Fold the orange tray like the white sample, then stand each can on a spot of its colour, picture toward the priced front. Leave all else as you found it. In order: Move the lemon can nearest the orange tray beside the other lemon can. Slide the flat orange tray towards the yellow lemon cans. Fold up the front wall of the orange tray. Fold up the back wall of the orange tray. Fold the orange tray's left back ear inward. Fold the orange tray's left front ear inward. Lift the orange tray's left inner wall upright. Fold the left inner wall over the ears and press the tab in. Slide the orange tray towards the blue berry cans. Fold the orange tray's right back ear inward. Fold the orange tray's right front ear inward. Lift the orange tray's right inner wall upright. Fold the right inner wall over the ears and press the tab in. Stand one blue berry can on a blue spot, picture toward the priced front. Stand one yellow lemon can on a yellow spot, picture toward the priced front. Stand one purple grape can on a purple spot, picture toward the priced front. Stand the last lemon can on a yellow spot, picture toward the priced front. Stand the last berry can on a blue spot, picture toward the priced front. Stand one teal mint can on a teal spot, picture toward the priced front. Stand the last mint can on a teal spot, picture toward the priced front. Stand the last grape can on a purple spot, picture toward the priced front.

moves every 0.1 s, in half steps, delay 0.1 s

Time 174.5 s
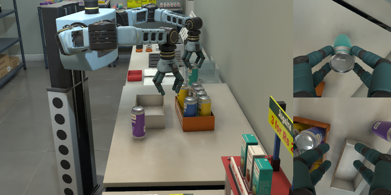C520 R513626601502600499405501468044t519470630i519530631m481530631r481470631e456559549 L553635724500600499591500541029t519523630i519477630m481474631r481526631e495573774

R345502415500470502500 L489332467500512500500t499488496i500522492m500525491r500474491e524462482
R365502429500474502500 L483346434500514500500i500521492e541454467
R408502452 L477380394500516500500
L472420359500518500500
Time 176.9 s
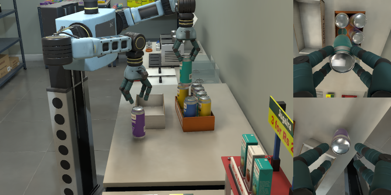C520 R483626585500600500413500451045t519469631i519530631m481530631r481470631e424565537 L535601635500600500600500508028t519522630i519478630m481474631r481526631e523555711

R502498504
R500498504
hold
Lt499489497i501521492m501525490r501474490
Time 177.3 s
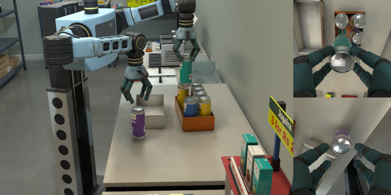C520 R484626585500600500413500451045t519469631i519530631m481530631r481470631e425565537 L536602636500600500600500508028t519522630i519478630m481474631r481526631e523555711

L498496502
R498502502t500498500i500503500m500502500r500497500 L498500502
R500528502 L498530502i501521493m501525491r501475491
R502558502500502500500i500502500m500502500 L498568504i501520493m501525491r501475491
R502568502 L498598504i501520493m501525491r501475491
R502560502 L500614504i501520492m501525491r501475491
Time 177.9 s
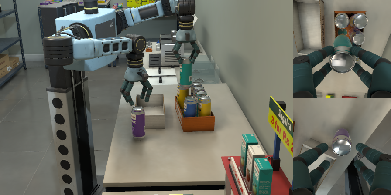C520 R484629585500600500413500451048t519468631i519532631m481531631r481468631e425566537 L535605636500600500600500508028t519522630i519478631m481474631r481526631e524557712

R500544502e514504503 L498618504
R498534502 L498618504i501520493m501525491r501475491
R498520502 L496608504i501520493m501525491r501475491
L498592504i501520493m501525491r501475491
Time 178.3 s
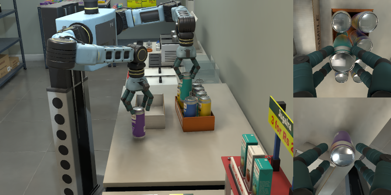C520 R484638585500600500412500452049t519467631i519532631m481532631r481467631e427568537 L536623636500600500600500508028t519522630i519478630m481474631r481526631e525564712

L498572504i501520493m501525491r501475491
L498552502i501520493m501525491r501475491
L498530502i501520493m501525491r501475491e500510494
L498514502i501520493m501525491r501475491e500502494
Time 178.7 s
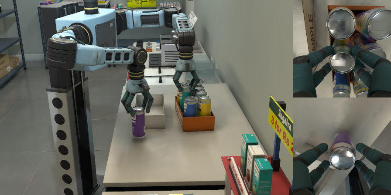C520 R484640585500600500412500452049t519467631i519532631m481532631r481467631e427568537 L536637636500600500600500508028t519522630i519478630m481474631r481526631e526570711

Re502502500 Li501520492m501525490r501475490
R498500502 Li501520492m501525490r501475490
Li501520493m501525491r501475491
Li501520493m501524491r501475491
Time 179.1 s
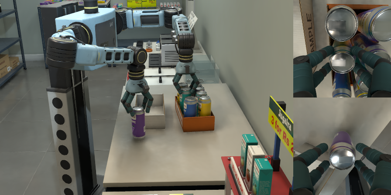C520 R484640585500600500412500452049t519467631i519532631m481532631r481467631e427568537 L535638636500600500600500508028t519522630i519478630m481474630r481526631e526571711

Li502520493m501524491r501475491
Li502520493m501524491r502475491
R500498504 Li502520493m502525491r502475491
Li502520493m502525491r502475491
Li502520493m502524491r502475491
Li502520493m502524491r502475491
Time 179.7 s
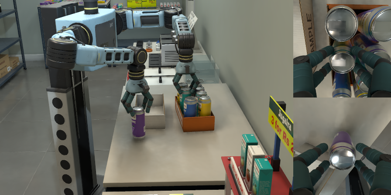C520 R484640585500600500412500452049t519467631i519532631m481532631r481467631e427568537 L535638636500600500600500508028t519522630i519478630m481474631r481526631e526571711

Li502520493m502524491r502475491
Li502520492m502525490r502475490
Li502520492m502525490r502475490
Li502520493m502524491r502475491
Rt500511500i500489500m500490500r500510500 Lt500494499i501511497m501514496r501485496
Rt500504500i500495500m500495500r500505500 Lt500499500i500501500m500501500r500499500
Rt500503499m500498500r500502500 L498486502t500502500i500498500m500498500r500502500
Rt500502499i500499500m500499500r500501500 L498460502t500504500i500496500m500496500r500504500
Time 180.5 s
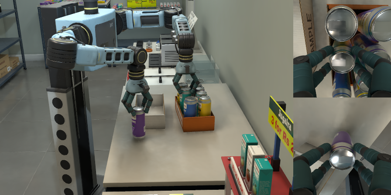C520 R484640585500600500412500452039t519472632i519528631m481527631r481472631e428568537 L535638636500600500600500508030t519523630i519477631m481473631r481528631e526571711

Rt500509498i500489498m500489498r500511498 L499434516t500504500i500496500m500496500r500504500e499466516
Rt500514496i500479494m500479494r500520494 L502420546t500504500i500495500m500498500r500502500e498458542
Rt500517495i500473491m500474491r500525492 L503426581t500503500i500496500
Ri500475491r500523492 L505446613t500503500i500497500
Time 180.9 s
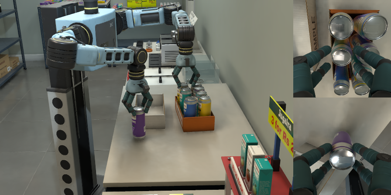C520 R484640585500600500412500452034t519475630i519526631m481525631r481475630e428568537 L536629639500600499600500508039t519528630i519472631m481470631r481531631e526567714

L507466633i500498500
L508480645
R498484502 L505488629t500501501
R498454502 L503494589
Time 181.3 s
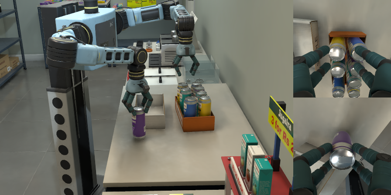C520 R484640585500600500412500452034t520475630i519525631m481524631r481475630e428568537 L537624658500600499600500508043t519530630i519470631m481470631r481531631e524564732

R500412502498504500500
R500370502500510500500 L499498518
R509342509500516500500
R528332522500522500500
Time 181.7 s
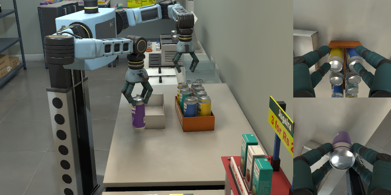C520 R485626585500600500411500454033t520476630i519525631m481524631r481476630e426565537 L538623666500600499600500508044t519531631i519470631m481470631r481531631e521565741

R556348545500524502500e574426530
R591384570500526502500e614422550
R619424590500526500500e641428570
R638458602500526500500e651444587
